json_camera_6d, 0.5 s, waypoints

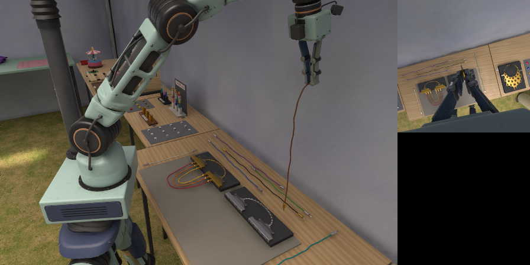R 330 -160 817, 25 83 50, 45 36 -82, 8. Base. Camera 791, -1 -88 -47
{"arm": {"position": [0.330, -0.160, 0.817], "rotation": [0.854, -0.433, 0.287, 0.454, 0.355, -0.817], "gripper": 0.008}, "base": [0.000, 0.000, 0.000]}

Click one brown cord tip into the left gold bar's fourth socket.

{"arm": {"position": [0.148, -0.189, 0.866], "rotation": [0.887, -0.180, 0.425, 0.460, 0.415, -0.785], "gripper": 0.000}, "base": [0.000, 0.000, 0.000]}
